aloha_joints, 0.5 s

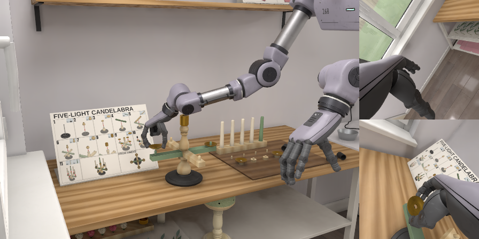R joints 24 -1 51 -23 -46 42, 601 -299 170, -2 4 -100, 87 -49 -4, 50, tips 15 13 124, 23 78 126, 5 78 125, -11 40 64, -27 38 57. L joints -22 10 132 0 -82 0, 317 326 303, -15 17 -97, -99 4 16, 96, tips 15 12 123, 26 -105 124, 5 -106 125, -16 -106 122, -40 -102 103. Torso joints 790. Base. Camera 735 995 618, -17 -95 -26, -98 17 0
[-0.385, 0.175, 2.307, 0.003, -1.430, 0.002, 1.00, 0.015, 0.012, 0.123, 0.026, -0.105, 0.124, 0.005, -0.106, 0.125, -0.016, -0.106, 0.122, -0.040, -0.102, 0.103, 0.423, -0.023, 0.897, -0.406, -0.809, 0.726, 0.52, 0.015, 0.013, 0.124, 0.023, 0.078, 0.126, 0.005, 0.078, 0.125, -0.011, 0.040, 0.064, -0.027, 0.038, 0.057, 0.790, 0.000, 0.000, 0.000]

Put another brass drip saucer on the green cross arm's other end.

[-0.385, 0.176, 2.307, 0.003, -1.431, 0.002, 1.00, 0.015, 0.012, 0.123, 0.026, -0.105, 0.124, 0.005, -0.106, 0.125, -0.016, -0.106, 0.122, -0.040, -0.102, 0.103, 0.450, -0.025, 0.806, -0.446, -0.766, 0.763, 0.48, 0.015, 0.015, 0.124, 0.023, 0.077, 0.126, 0.005, 0.077, 0.125, -0.011, 0.040, 0.064, -0.027, 0.038, 0.058, 0.790, 0.000, 0.000, 0.000]
